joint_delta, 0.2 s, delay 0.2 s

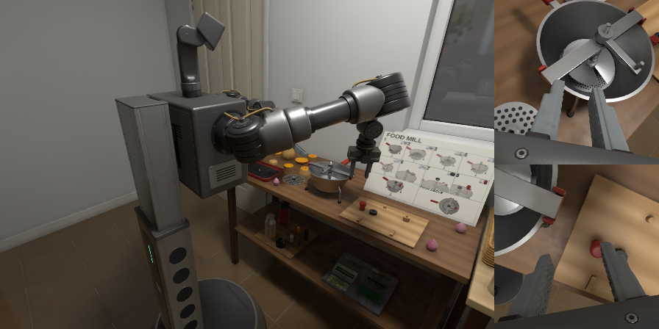R joints 110 34 -125 86 -61 17 -79, 608 -311 157, 9 7 -99, 66 -75 0, 47. L joints 87 17 -92 110 -49 -36 -57, 562 -52 190, 53 -54 -66, -71 -70 0, 25. Torso joints 711. Base. Camera -323 -751 623, 56 72 -41, 78 -63 -2

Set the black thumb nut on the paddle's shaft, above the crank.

R467520481428470525083500 L443382452548570194566500 T499 B500500500
